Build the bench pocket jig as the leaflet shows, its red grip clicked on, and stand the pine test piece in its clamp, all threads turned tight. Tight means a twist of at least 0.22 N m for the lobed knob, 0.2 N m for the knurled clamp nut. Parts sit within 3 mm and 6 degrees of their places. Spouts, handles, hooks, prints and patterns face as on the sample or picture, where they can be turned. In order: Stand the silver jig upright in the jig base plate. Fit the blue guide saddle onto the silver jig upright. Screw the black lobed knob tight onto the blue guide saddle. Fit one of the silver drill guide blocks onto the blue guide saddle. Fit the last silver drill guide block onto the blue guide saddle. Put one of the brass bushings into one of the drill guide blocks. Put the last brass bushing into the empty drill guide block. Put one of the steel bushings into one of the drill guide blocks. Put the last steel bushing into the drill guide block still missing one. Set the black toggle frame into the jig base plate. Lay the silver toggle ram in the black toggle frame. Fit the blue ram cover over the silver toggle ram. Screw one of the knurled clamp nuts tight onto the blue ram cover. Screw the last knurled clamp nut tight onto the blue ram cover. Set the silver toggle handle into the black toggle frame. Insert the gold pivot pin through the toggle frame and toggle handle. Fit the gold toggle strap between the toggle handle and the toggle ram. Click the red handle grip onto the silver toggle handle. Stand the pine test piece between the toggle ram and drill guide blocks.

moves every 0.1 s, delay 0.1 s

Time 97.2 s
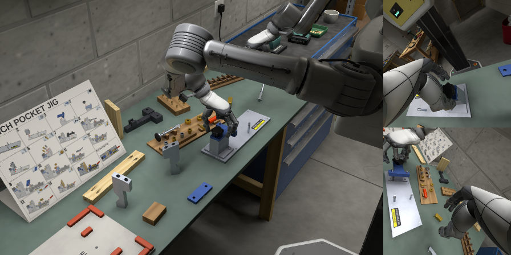C536 R562685613500600500400500497052t513517634i525585636m507585635r489544571e656584639 L520708535500600500404500527060t513484634i525411636m509403635r489456569e497604480

Li500502500m498508500
Li500502500r500500501
hold
hold
hold
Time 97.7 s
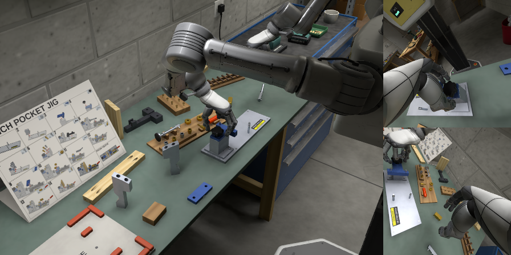C536 R562685615500600500400500498052t513517634i525585636m507585635r489544571e656584639 L520708537500600500404500528054t513484634i525414635m507414635r489456571e498604481

hold
hold
hold
L501498498
L500492498
